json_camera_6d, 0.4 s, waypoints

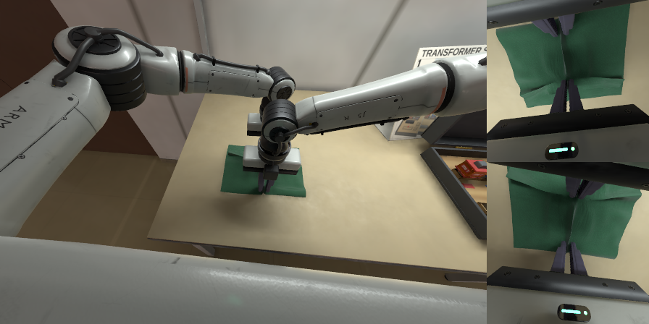R 65 77 503, 0 58 82, 100 7 -5, 11. L 77 -21 573, 0 58 82, -100 -7 5, 7. Base. Head 6 54. Camera 1268, 0 -58 -81
{"right": {"position": [0.065, 0.077, 0.503], "rotation": [0.086, -0.812, 0.577, 0.996, 0.072, -0.048], "gripper": 0.011}, "left": {"position": [0.077, -0.021, 0.573], "rotation": [-0.085, 0.815, -0.574, -0.996, -0.067, 0.052], "gripper": 0.007}, "base": [0.000, 0.000, 0.000], "head": [0.100, 0.950]}

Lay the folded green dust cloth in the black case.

{"right": {"position": [0.066, 0.080, 0.505], "rotation": [0.086, -0.811, 0.579, 0.996, 0.072, -0.047], "gripper": 0.002}, "left": {"position": [0.077, -0.020, 0.575], "rotation": [-0.085, 0.815, -0.574, -0.996, -0.067, 0.052], "gripper": 0.004}, "base": [0.000, 0.000, 0.000], "head": [0.100, 0.950]}
